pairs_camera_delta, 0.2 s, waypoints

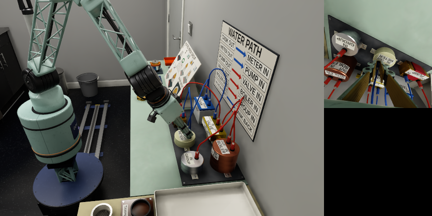R 109 107 972, 49 59 65, -44 -47 76, 13. Camera 701, 0 -84 -55

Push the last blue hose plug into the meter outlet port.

position x=+0 y=+9 z=+7 rotation rx=-0.2 ry=-0.4 rz=+0.5 grip=-13
